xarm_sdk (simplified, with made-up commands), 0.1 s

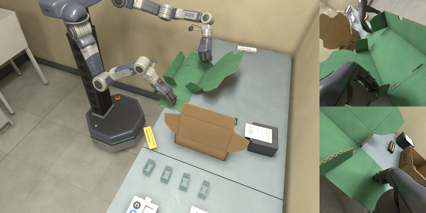R 564 -226 897, 0 -1 -100, 100 8 0, 96, tips 15 -12 123, 21 105 124, 4 105 125, -13 107 121, -28 103 103. L 686 117 953, 28 0 -96, 0 100 0, 0, tips 15 -38 124, 21 -52 125, 4 -54 125, -13 -54 122, -28 -52 109. Base. Camera 880 -1022 1783, -26 61 -74, 92 40 0
right.set_servo_cartesian([564.3, -226.2, 896.9, 179.9, 0.4, 94.7])
right.set_gripper_position(850)
right.move_thumb(15.0, -12.5, 122.7)
right.move_index(20.9, 105.4, 124.3)
right.move_middle(4.0, 105.2, 125.2)
right.move_ring(-12.6, 107.0, 121.4)
right.move_little(-27.7, 103.1, 102.9)
left.set_servo_cartesian([686.3, 116.8, 952.7, 179.9, 16.0, 179.7])
left.set_gripper_position(1)
left.move_thumb(14.9, -37.6, 124.5)
left.move_index(21.0, -51.9, 125.0)
left.move_middle(4.2, -53.5, 125.3)
left.move_ring(-13.1, -53.6, 122.2)
left.move_little(-28.0, -52.3, 109.4)
base.move(0.0, 0.0, 0.0)

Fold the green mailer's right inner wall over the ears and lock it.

right.set_servo_cartesian([563.2, -225.5, 887.3, 182.3, 0.0, 94.9])
right.set_gripper_position(846)
right.move_thumb(15.0, -12.6, 122.6)
right.move_index(20.8, 105.4, 124.1)
right.move_middle(4.0, 109.2, 126.2)
right.move_ring(-12.7, 107.3, 121.6)
right.move_little(-28.2, 103.7, 102.9)
left.set_servo_cartesian([687.3, 116.0, 951.8, 179.9, 15.9, 179.8])
left.set_gripper_position(0)
left.move_thumb(20.4, -75.7, 104.0)
left.move_index(19.5, -34.5, 115.6)
left.move_middle(4.7, -44.5, 119.9)
left.move_ring(-11.5, -46.8, 118.8)
left.move_little(-27.8, -51.0, 109.4)
base.move(-0.1, 0.1, 0.0)
